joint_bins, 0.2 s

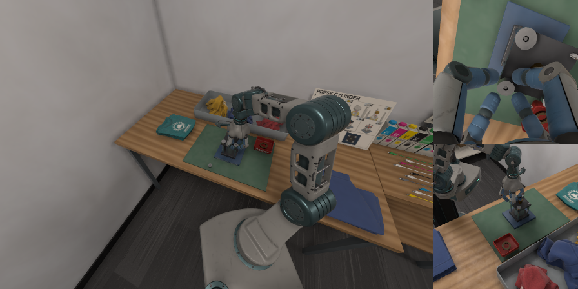R joints 68 -86 17 101 0 61 76, 486 -41 150, 0 0 -100, 52 -86 0, 31, tips 0 -25 157, 25 0 158, 0 25 157, -25 0 157. Torso joints 585. Base. Camera 16 149 734, 64 -12 -76, -18 -98 0

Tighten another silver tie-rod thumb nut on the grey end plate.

128 128 128 128 128 127 128 50 128 128 128 128 128 128 128 128 128 128 128 128 128 128 128 128
